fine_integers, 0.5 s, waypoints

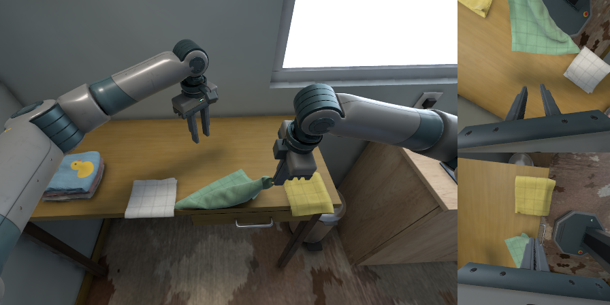R 468 -157 984, 11 7 -99, -99 0 -11, 2. L 663 61 970, 0 0 -100, -67 74 0, 34. Base. Head -3 49. Camera 135 -5 1487, 66 -3 -75, -5 -100 0
46782,-15672,98414,-21361,21275,-464,224,66304,6071,96991,11309,-29251,16,3415,0,0,0,-504,8508

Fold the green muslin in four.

46862,-15751,98429,-21425,21103,-550,462,62956,-769,94991,9591,-29845,-17,3415,4,2,0,-508,8508
